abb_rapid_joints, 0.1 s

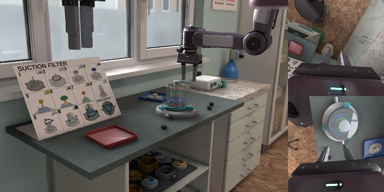R joints 3 9 14 89 61 -99 28, 403 -425 167, 0 -1 -100, 97 -24 0, 46. L joints -15 112 1 100 -71 18 106, 401 496 398, 0 0 -100, 0 100 0, 30. Torso joints 934. Base. Camera 96 959 438, 35 -90 -25, -93 -36 1
T_ROB_R: MoveAbsJ [3.2,9.4,14.4,89.1,60.9,-99.1,28.1], vmax, fine, tool0;
T_ROB_R: g_MoveTo 45.7;
T_ROB_L: MoveAbsJ [-14.6,112.1,0.8,100.4,-71.4,18.3,106.3], vmax, fine, tool0;
T_ROB_L: g_MoveTo 30.3;
Set_torso [934.1];
Set_base [0.0,0.0,0.0];

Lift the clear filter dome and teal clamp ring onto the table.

T_ROB_R: MoveAbsJ [5.9,14.0,3.6,87.9,69.6,-104.3,52.5], vmax, fine, tool0;
T_ROB_L: MoveAbsJ [-14.6,112.0,0.7,100.4,-71.3,18.2,106.3], vmax, fine, tool0;
Set_torso [934.9];
Set_base [-0.1,-0.2,0.0];
